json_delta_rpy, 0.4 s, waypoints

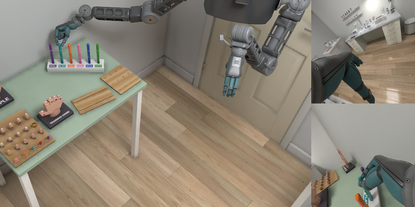R 187 -877 929, 81 3 -59, 6 -100 2, 1, tips 15 35 125, 16 59 126, 7 45 66, -10 42 58. L 460 -3 1137, 0 0 -100, -100 0 0, 96, tips 15 12 123, 21 -106 124, 4 -106 125, -13 -107 122. Base. Camera 1638 -170 2301, -65 -7 -76, -19 98 7

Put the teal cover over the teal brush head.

{"right": {"position": {"x": -0.1, "y": -0.3, "z": 1.1}, "rotation": {"roll": -0.3, "pitch": 0.4, "yaw": -0.5}, "grip": 0.06, "thumb": {"thumb_x": -0.2, "thumb_y": -4.3, "thumb_z": 0.1}, "index": {"index_x": -1.1, "index_y": 4.9, "index_z": 0.2}, "middle": {"middle_x": 0.0, "middle_y": 0.0, "middle_z": -0.7}, "ring": {"ring_x": 0.0, "ring_y": 0.0, "ring_z": -0.6}}, "left": {"position": {"x": -0.1, "y": 0.3, "z": 0.0}}}
